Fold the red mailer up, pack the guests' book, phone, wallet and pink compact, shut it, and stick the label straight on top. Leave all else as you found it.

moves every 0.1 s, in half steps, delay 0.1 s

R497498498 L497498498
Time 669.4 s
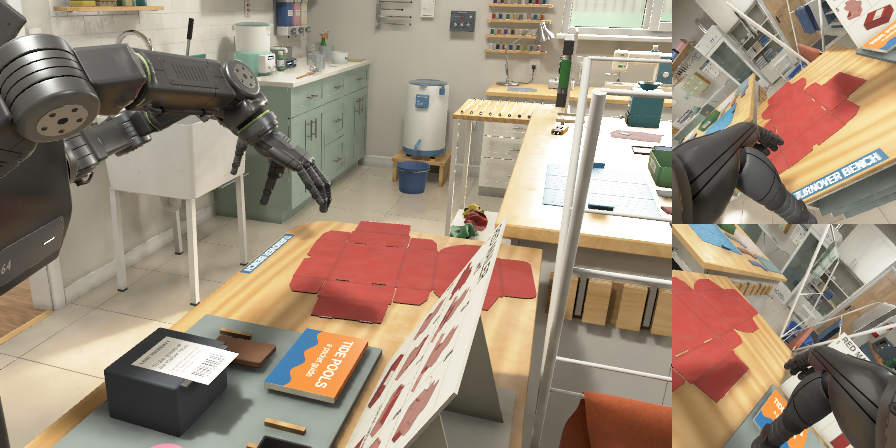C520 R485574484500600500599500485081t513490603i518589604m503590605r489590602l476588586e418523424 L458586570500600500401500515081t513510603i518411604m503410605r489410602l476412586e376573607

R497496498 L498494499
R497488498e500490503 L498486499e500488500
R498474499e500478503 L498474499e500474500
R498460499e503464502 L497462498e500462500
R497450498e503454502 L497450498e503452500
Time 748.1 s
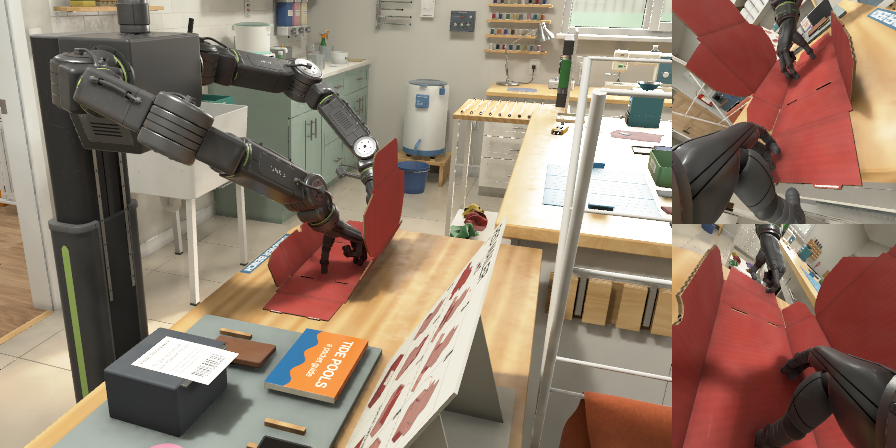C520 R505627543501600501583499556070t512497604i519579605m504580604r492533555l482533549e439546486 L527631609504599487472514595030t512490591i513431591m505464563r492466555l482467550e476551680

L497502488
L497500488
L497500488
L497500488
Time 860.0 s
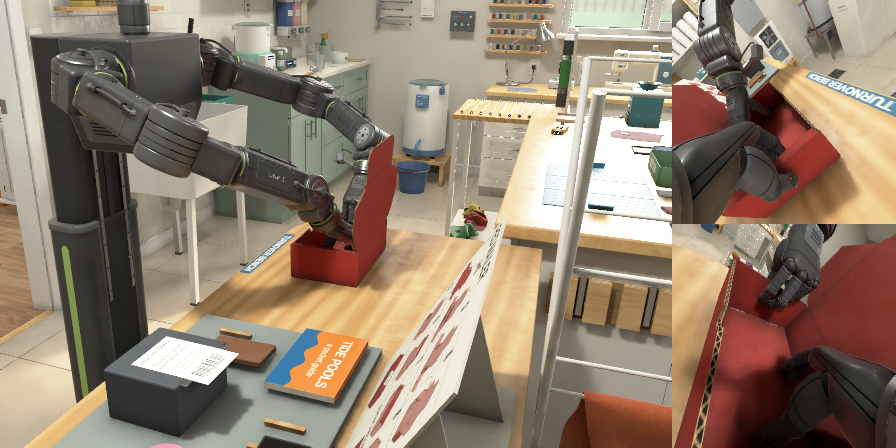C520 R506627543501600500583499556071t513496604i520581605m505579604r492534556l482533550e437551485 L511619578499600502533498594004t513471604i519455603m504455603r491463547l481465543e484559660

Rm500512502
Rt501503501m500513502 Lt504473487i498507497m500506496
Rt501504501 L501500498t503475489i499506498m500505497
L501504498t503477490i499505498
L503510500t503478491m500504498
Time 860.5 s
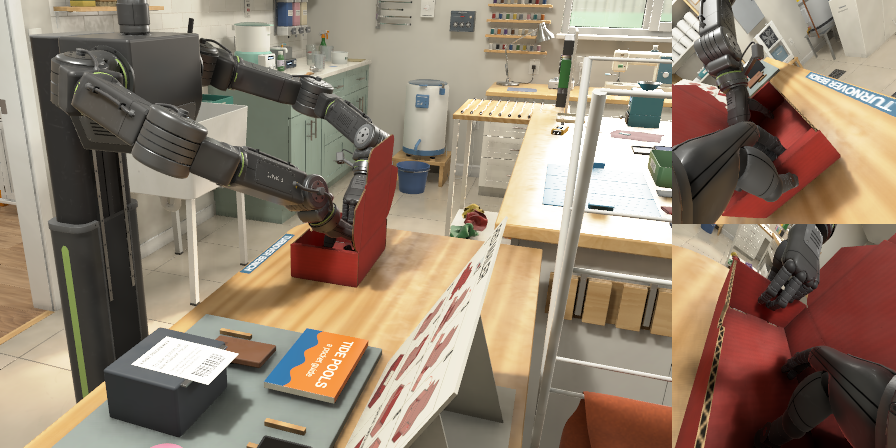C520 R506627543502600501583498556070t513497604i520581605m505580605r492534556l482533550e437551484 L511619578499600502533499595004t513471604i519454604m504454603r491463547l481465543e484559660

Rm500513501 L503516502t503479491i499504498
Rt501504500m500513500 L504522505t503480491m501503498
Rm500513500 L505526506
L505532506t502480492i499503499
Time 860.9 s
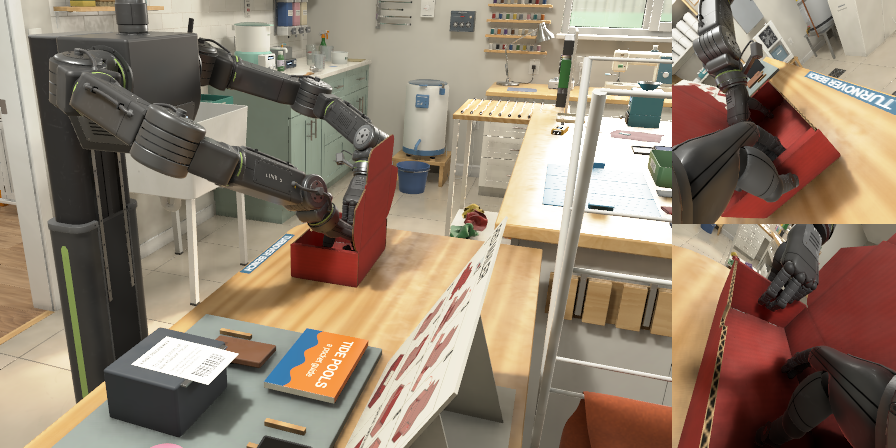C520 R505627543502600500583498556069t513499604i520581605m505582606r492534556l482533550e437551484 L511619578500600502533498594005t513472604i519454603m505454602r491463546l481465543e484559659

Rt501502501 L505534506t502481493
Rt501501501 L505536506m499502499
Rm500510500 L504538508
Rt502499500m501509500
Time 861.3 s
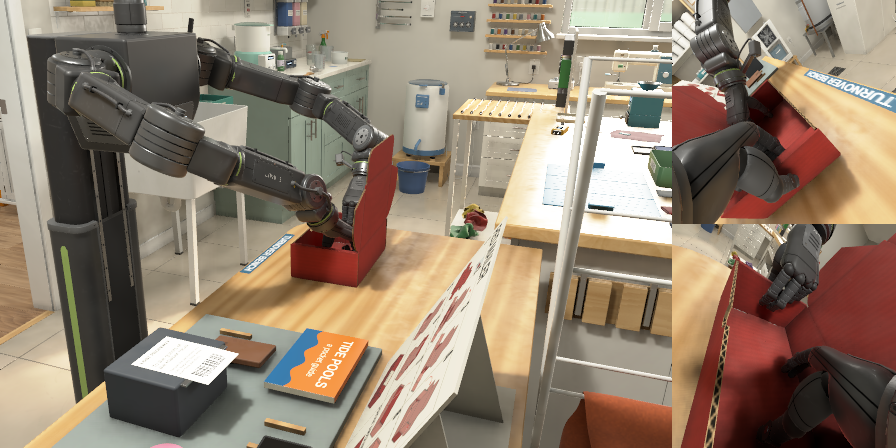C520 R505627543501600500583499556069t512500605i520581605m505583606r492534556l482533550e437551485 L511620578501600502533498594005t514472604i518455603m505455602r491463546l481465543e484560659

hold
Rm501508500
Rt502498500 L504536508t501481493
hold
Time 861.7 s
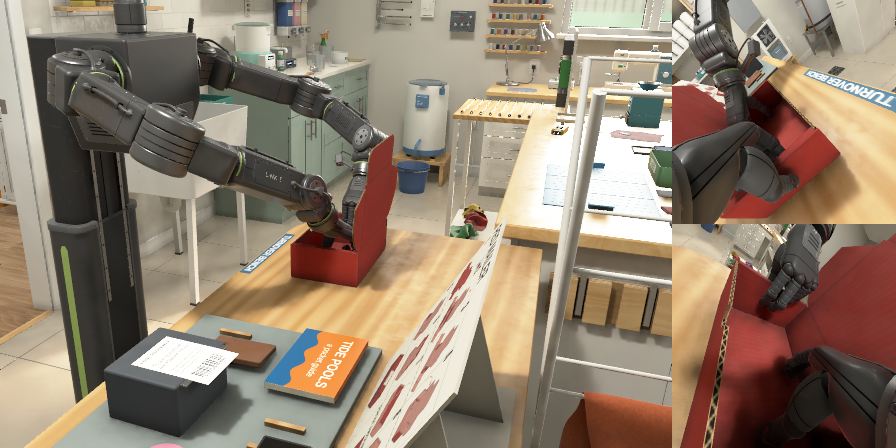C520 R505627543501600500583499556069t512500605i520581605m505583605r492534556l482533550e437551485 L511620578501600502533497594005t514472604i518455603m504455602r491463546l481465543e484560659

Rm501507501
Rt503498500
Rm501507501 L504534508t501486495i500502499
Rt503498500m501507501 L504520508t500495499i500501500m500501500
L504508505t500501500i500499500m500499500
Rt503498500m501507501 L504502505t500501500i500499500
Rm501507501 L504498505t500502500i500498500m500498500
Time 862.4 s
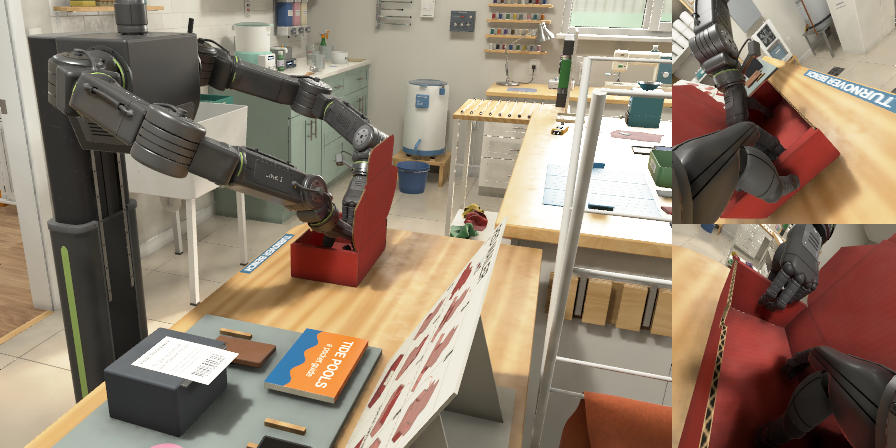C520 R505627543501600500583499556070t513498604i520581605m506581605r492534556l482533550e437551485 L511620578500600503533497594007t513473604i518454604m505454602r491463546l481465543e484560659

Lt500502500i500497500m500497500
Rt502500500m500508501 L503500502t500505500i500494500m500494500r500501501l500501501
Rm500509501 L502500501t500506500i501490501m500490501r500500503
Lm500492502r500501504l500501502
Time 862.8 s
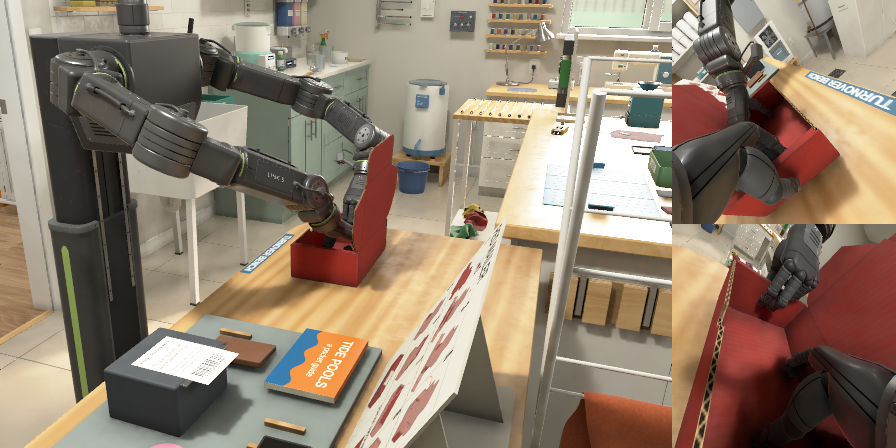C520 R506627543501600500583499556071t513497604i520581605m506580605r492534556l482533550e437551484 L511619579499600502533498595014t513476604i518450604m505450603r491464547l481465543e484559660

Rt501501501 L501500498i501495501m501495502r500502507l501501505
Rt501502501m500510502 Lt499501500l501501504
Lr500501505l500500502
Li500499500m500499500r500500506l500500501
